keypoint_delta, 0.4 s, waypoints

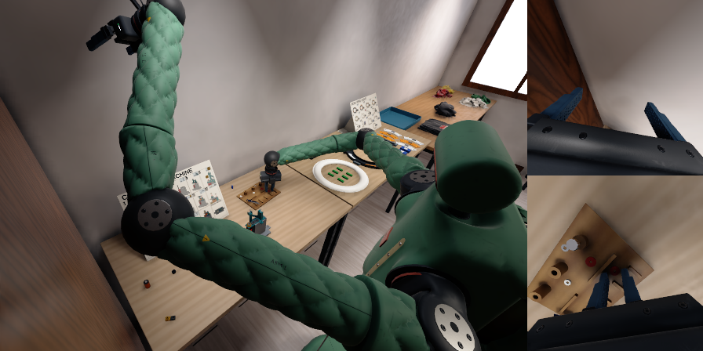R 89 924 1093, 0 100 0, 97 0 23, 23. L -407 162 764, -85 47 24, 38 24 89, 110. Base. Camera 950, 4 60 80, 100 -6 0

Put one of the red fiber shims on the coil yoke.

R501507500 L500500500 B500500500
